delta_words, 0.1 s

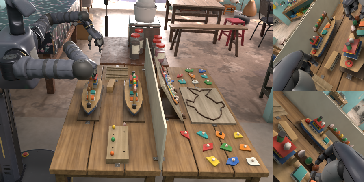R -224 738 1475, 3 100 1, 96 -3 29, 8, tips 17 30 124, 17 62 126, 7 45 63, -10 43 56, -22 42 51. L -235 672 1761, 0 100 0, -84 0 55, 47, tips 15 -4 124, 15 -89 125, 7 -43 74, -10 -40 66, -21 -39 59. Camera 914, 3 48 88, 100 -6 0

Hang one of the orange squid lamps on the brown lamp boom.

R right 1 up 14 near 2 open 1t500497500i500503500m500500502r500500501l501500500 L right 0 close 1t500500500i500500500m500500500r500499499l500500500
